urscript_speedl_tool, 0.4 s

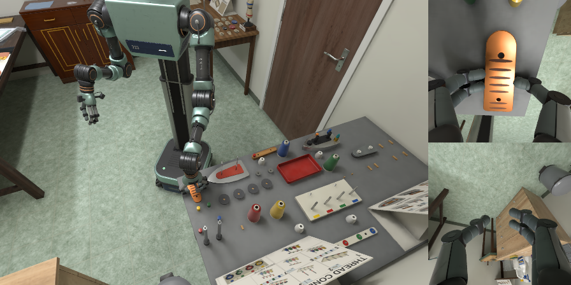R -634 754 799, -20 91 -35, 81 -5 -58, 32, tips 0 -25 145, 12 24 147, -12 24 147. L -100 942 504, 1 100 0, -93 1 -36, 43, tips 0 30 130, 12 -29 131, -12 -31 131. Base. Camera 942, 0 76 65, 100 0 0

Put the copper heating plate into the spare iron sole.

speedl(in_tool([0.000, 0.000, 0.000, 0.00, 0.00, 0.00]), a=5) # right
rq_move(190) # right
set_thumb([0.000, 0.000, 0.000]) # right
set_index([0.000, 0.000, 0.000]) # right
set_middle([0.000, 0.000, 0.000]) # right
speedl(in_tool([0.001, 0.000, -0.022, 0.00, 0.00, 0.00]), a=5) # left
rq_move(200) # left
set_thumb([0.000, -0.009, -0.006]) # left
set_index([0.000, 0.011, -0.005]) # left
set_middle([0.000, 0.012, -0.006]) # left
set_base([0.000, 0.000, 0.000])
